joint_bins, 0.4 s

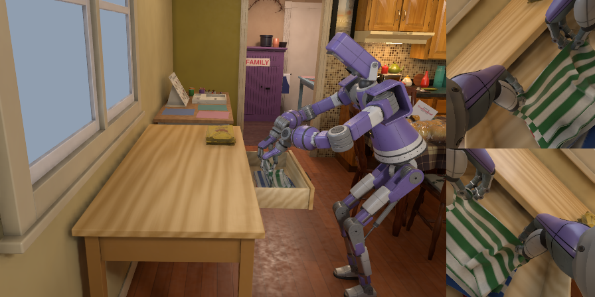R joints 80 34 -68 94 37 -65 44, 567 -95 768, -8 -2 -100, 97 25 -8, 0, tips 16 43 123, 21 58 126, 5 58 125, -13 53 122. L joints 91 34 -83 92 41 -60 52, 568 79 767, -8 3 -100, -96 26 9, 0, tips 17 -44 121, 21 -59 125, 4 -59 124, -12 -57 122. Torso joints 389. Base. Camera 860 1867 1450, -2 -95 -30, -100 2 2

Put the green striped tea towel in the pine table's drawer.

125 121 127 109 124 142 121 0 128 128 128 128 128 128 128 128 128 128 128 128 122 122 128 110 124 143 123 0 128 128 128 128 128 128 128 128 128 128 128 128 128 128 128 128
